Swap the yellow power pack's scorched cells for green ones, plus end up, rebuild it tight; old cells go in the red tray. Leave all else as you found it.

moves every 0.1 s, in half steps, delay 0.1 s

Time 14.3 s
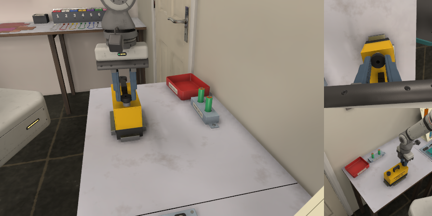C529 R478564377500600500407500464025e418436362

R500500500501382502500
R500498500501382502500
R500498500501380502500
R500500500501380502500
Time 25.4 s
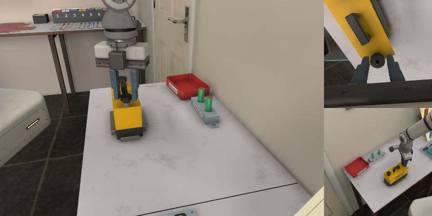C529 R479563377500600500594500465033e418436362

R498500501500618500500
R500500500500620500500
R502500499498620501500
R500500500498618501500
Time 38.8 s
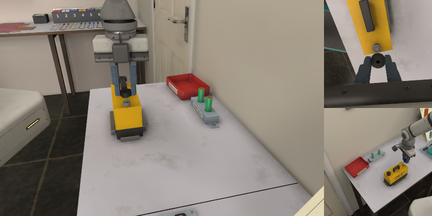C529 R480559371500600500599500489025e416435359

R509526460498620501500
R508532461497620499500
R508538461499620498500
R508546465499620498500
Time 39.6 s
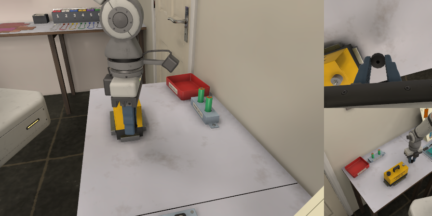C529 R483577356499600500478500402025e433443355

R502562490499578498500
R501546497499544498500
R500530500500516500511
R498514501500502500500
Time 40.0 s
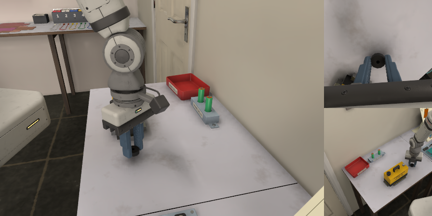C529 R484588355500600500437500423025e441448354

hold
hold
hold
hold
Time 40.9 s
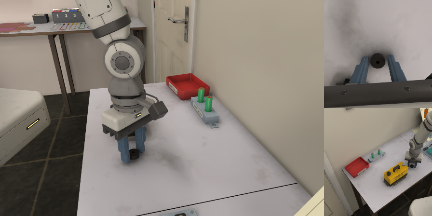C529 R484590355500600500436500423036e441448354

R501468502500498500493
R500442504500492500500
R496422511500482500500
R494408525500472500500
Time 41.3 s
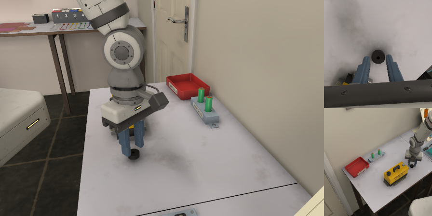C529 R484581355500600500439500420029e433443355

R491408540500466500500
R490420552500464500500
R486438558501462502500
R486456562501462502500
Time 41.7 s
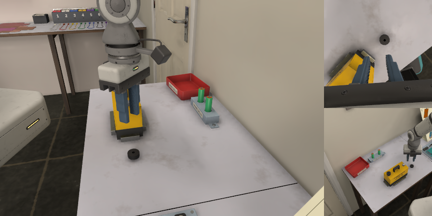C529 R482564364501600500460500408029e418436358

R486468562500464500500
R490484552500470500500
R491498536501478502500
R496506520501488502500
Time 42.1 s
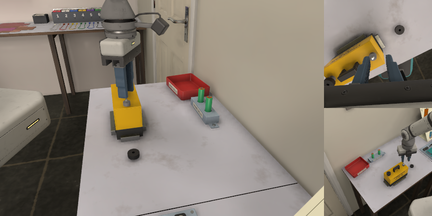C529 R479558375500600499482499402029e414435361

hold
hold
hold
R499522498
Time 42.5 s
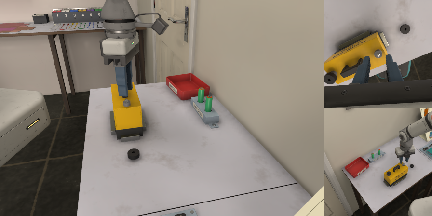C529 R479559377500600500486500401029e415435361

R499542498
R500544500
R500530500
R498514501
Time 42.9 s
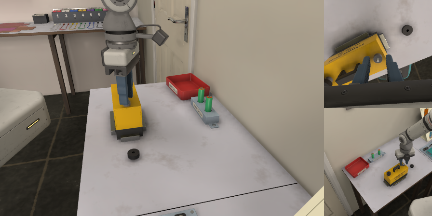C529 R479566377499600500486500401029e420437363

hold
R500500500
R500500500500500500471
hold
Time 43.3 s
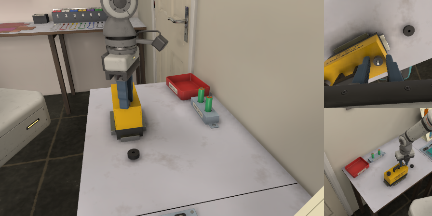C529 R478567377499600500486500401029e421437363

hold
hold
hold
hold
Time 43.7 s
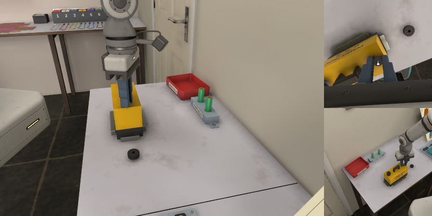C529 R479567377499600500486500401016e421438363

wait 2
R500478500
R500460496
R505462469
R511484439
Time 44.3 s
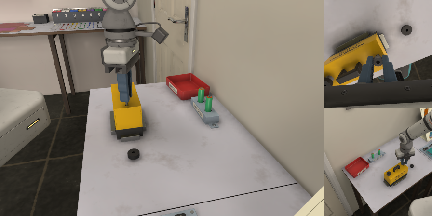C529 R479562375500600500486500401016e417436361

R515518417
R514544411
R514562411
R515568413499500498500
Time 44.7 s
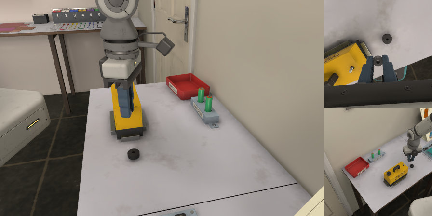C529 R482569357499600500486500401016e424438355

R513572416
R512574423
R511568439
R508560456
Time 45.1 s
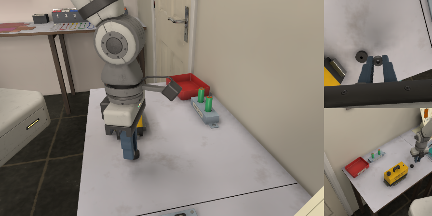C529 R485583342500600500486500401016e437445347

R504544476
R500530491500500500511
R500514500
hold
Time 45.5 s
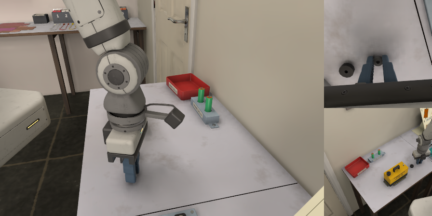C529 R485590339500600500486500401017e442449345

hold
hold
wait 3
R500488500
R499472503500502500513
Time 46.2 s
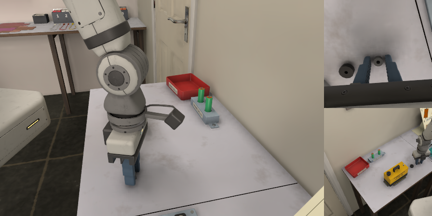C529 R485590339500600500486500401027e442449345

R496446515500516500500
R493428532500530500500
R489418554500546500500
R485422574500556500500
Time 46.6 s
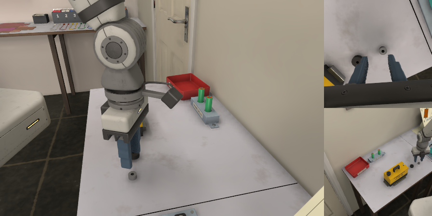C529 R484577345500600500467500406040e431442349

R481432589500562500500
R481440598500564500500
R480446601500566500500
R479452604500566500500
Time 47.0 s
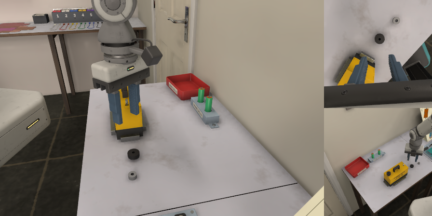C529 R480564364501600500430500429040e418436357

R480458605501566502500
R480462610501568502500
R480466610500568500500
R478472611500568500500
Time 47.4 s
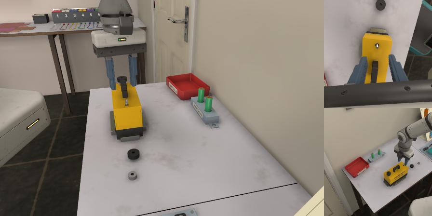C529 R476555386500600499405500469040e411434363

R479482608502566499500
R482492600502562499500
R487506575500546500500
R493514546501530502500
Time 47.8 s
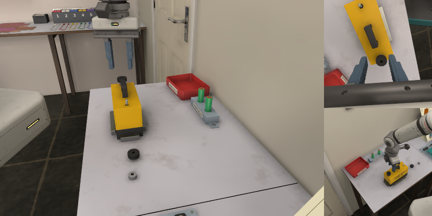C529 R471553405500600499400500510040e410435370

R498512519
R500506504502506499500
hold
R500500500500500500500
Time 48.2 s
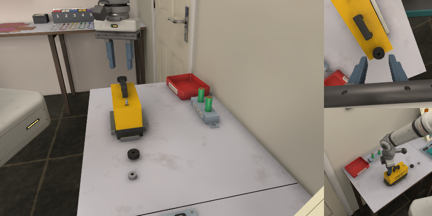C529 R471555408500600500401500517040e411435371

hold
hold
R499522503
R499544503
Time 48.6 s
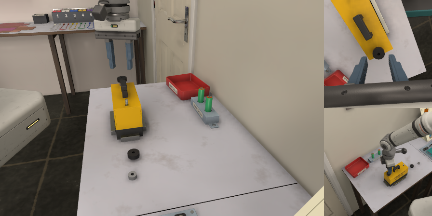C529 R471556408500600500401500516040e412436372

R499550503
R500536500
R497518499
hold
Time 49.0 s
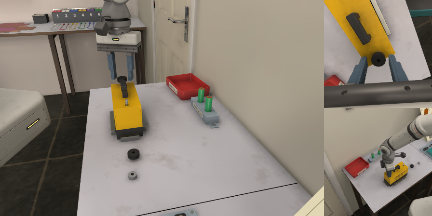C529 R471564408500600500401500516040e417438375

hold
R500498500500500500460
hold
hold
hold
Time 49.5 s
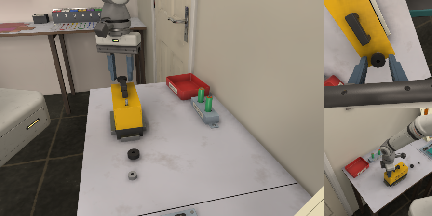C529 R471564408500600500401500516030e417438375

hold
hold
hold
hold
R502500499500474500500
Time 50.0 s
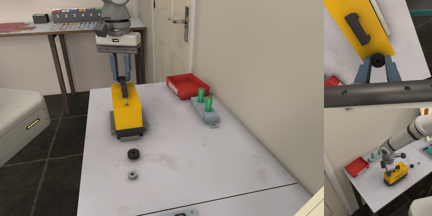C529 R471564408500600500401500516025e417438375

R502500499500444500500
R502500499502416499500
R502500499502398499500
R502500499501390502500
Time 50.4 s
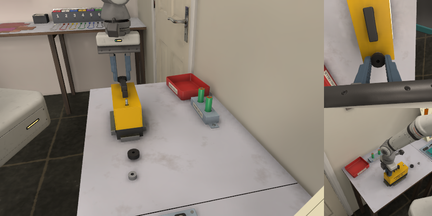C529 R471564408500600500406500465025e417438374

R502500499501388502500
R502500499501388502500
R500500500502388499500
R500500500502388499500
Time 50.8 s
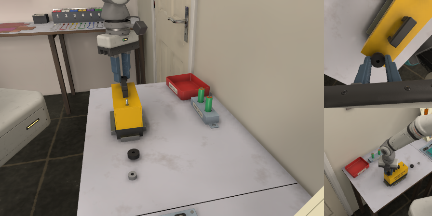C529 R471564408500600500458500409025e417438374

R501500502503388501500
R503500501501388502500
R501500502501388502500
R501500502502388499500
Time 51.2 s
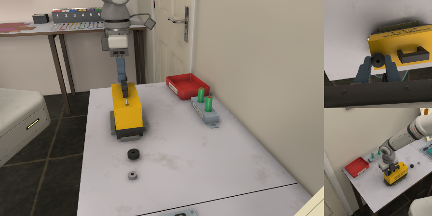C529 R471564408500600500534500406025e417438374

R501500502502388499500
R501500502501388502500
R502500504501388502500
R499500503501388502500
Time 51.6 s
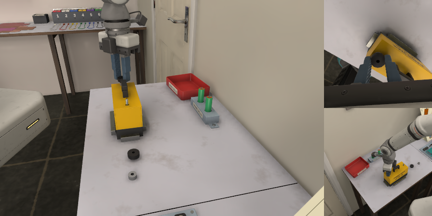C529 R471564408500600500591500458025e417438374

R499500503500390500500
R499500503500390500500
R499500503501388502500
R499500503501388502500
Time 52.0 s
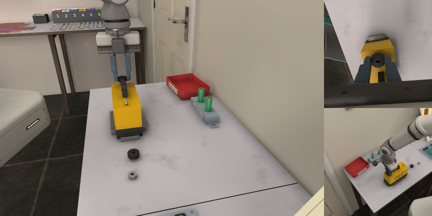C529 R471564408500600500594500534025e417438374

R499500503501388502500
R499500503501388502500
R499500503501388502500
R499500503501388502500
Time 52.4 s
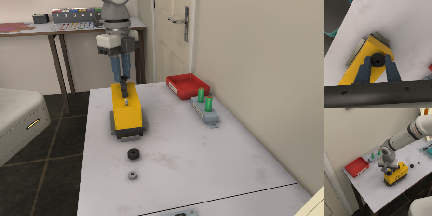C529 R471564408501600500543500590025e417438374

R498500501499392503500
R498500501499406503500
R498500501499426503510
R498500501500458500508
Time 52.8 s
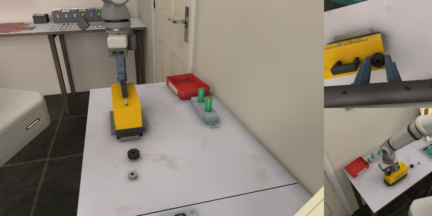C529 R471564408500600500478500598025e417438374

R498500501500484500500
hold
hold
hold
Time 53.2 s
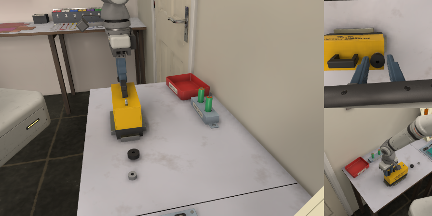C529 R471564408500600500471500596033e417438374

R500498500500528500500
R500498500500558500500
R500500500500588500500
R500500500500606500500
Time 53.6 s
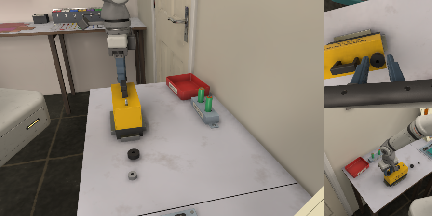C529 R471564408500600500506500600033e417438374

R500500500498616501500
R500500500498618501500
R500500500499618498500
R500500500499620498500
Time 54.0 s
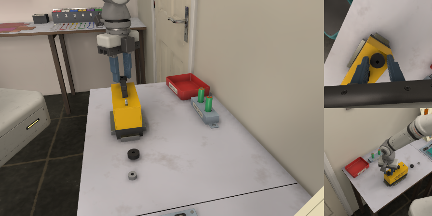C529 R471564408500600500577500564033e417438374

R499498498500620500500
R500500500500618500500
R500500500498618501500
R500500500498618501500
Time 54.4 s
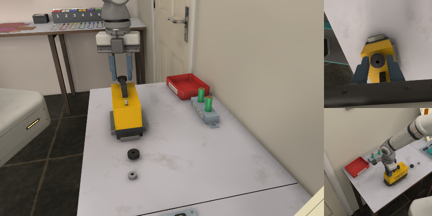C529 R471564408500600500597500475033e417438374

R500500500500618500500
R500500500499618498500
R500498500499618498500
R500498500500618500500
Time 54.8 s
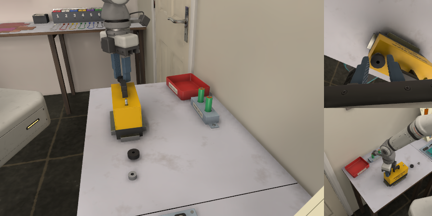C529 R471564408500600500556500417033e417438374

R500500500500620500500
R500500500498620501500
R500500500498618501500
R500500500500618500500
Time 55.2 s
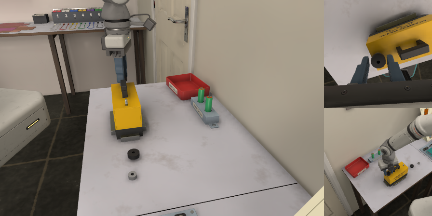C529 R471564408500600500476500403033e417438375

R499500498499618498500
R500500500499618498500
R498500501499618498500
R500500500500620500500
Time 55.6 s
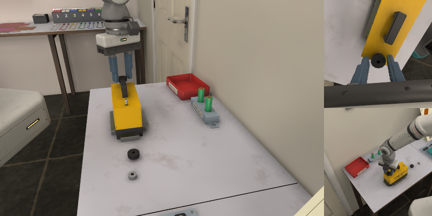C529 R471564408500600500412500452033e417438374

R500498500500620500500
R500500500500616500500
R500500500499600498500
R500500500500578500500
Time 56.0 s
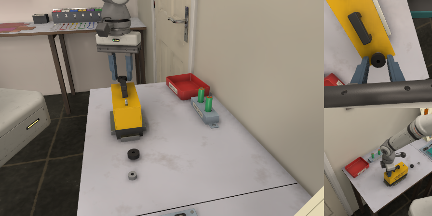C529 R471564408500600500404500529033e417438374

R500498500500544500500
hold
R500500500500502500500
R500500500500500500467
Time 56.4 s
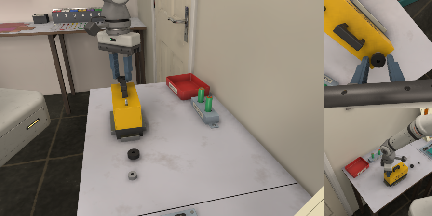C529 R471564408500600500412500547033e417438374

R500500500
hold
hold
hold
hold
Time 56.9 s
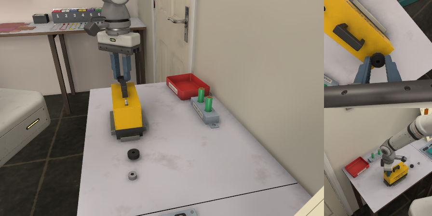C529 R471564408500600500412500547025e417438374

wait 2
R500500500500472500500
R500500500500442500500
R500500500500412500500
R500500500500394500500
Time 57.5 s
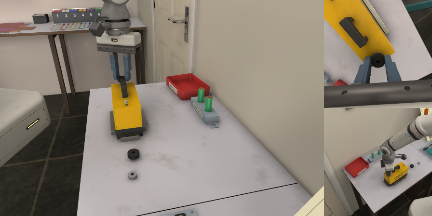C529 R471564408500600500401500514025e417438374

R500500500500384500500
R500500500501382502500
R500500500501382502500
R500500500501380502500
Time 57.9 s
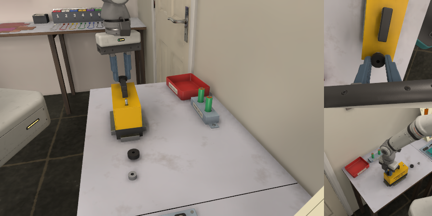C529 R471564408500600500422500437025e417438374

R500500500501380502500
R500500500501382502500
R500500500501382502500
R501500502501382502500
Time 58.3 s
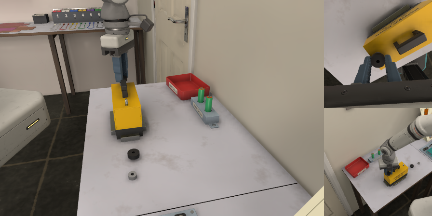C529 R471564408500600500495500400025e416438374

R501500502501382502500
R501500502501382502500
R501500502501380502500
R501500502501380502500
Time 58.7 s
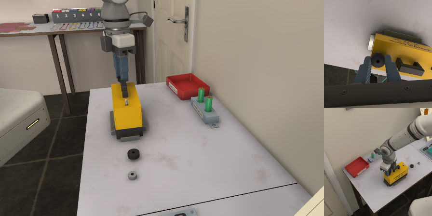C529 R471563408500600500570500429025e417438374

R501500502501382502500
R501500502501382502500
R501500502501382502500
R499500503501380502500
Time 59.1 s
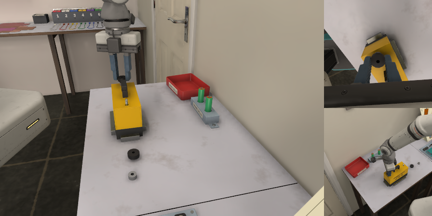C529 R471563408500600500600500504025e416438374

R499500503501380502500
R499500503501382502500
R498500501501382502500
R498500501501382502500
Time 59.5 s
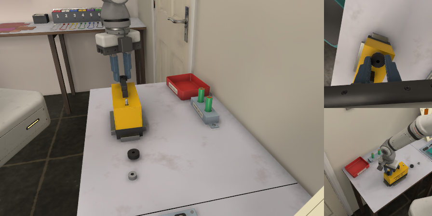C529 R471563408501600500564499577025e416438374

R498500501499380503500
R498500501499384503500
R498500501499400503500
R500500500500422500510
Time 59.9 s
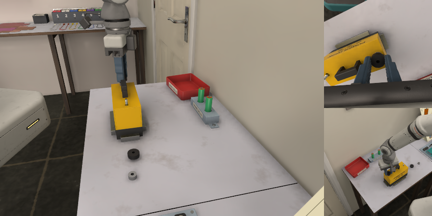C529 R471563408500600500491500600025e416438374

R500500500500454500508
hold
hold
hold
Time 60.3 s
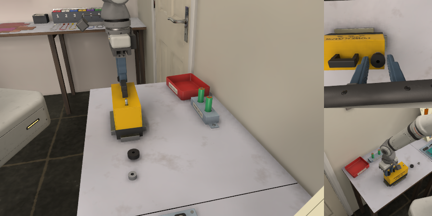C529 R471563408500600500471500596033e416438374

hold
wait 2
R500498500500528500500
R500498500500558500500
R500500500500588500500
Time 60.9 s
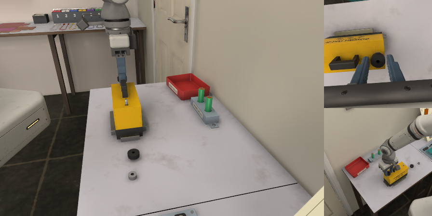C529 R471563408500600500490500599033e416438374

R500500500500606500500
R500500500498616501500
R500500500498618501500
R498500501500618500500
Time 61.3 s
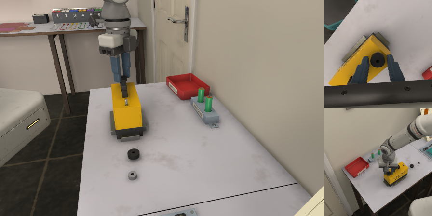C529 R471563408500600500562500578033e417438374

R498500501499618498500
R500498500499618498500
R500500500498618501500
R500500500500620500500
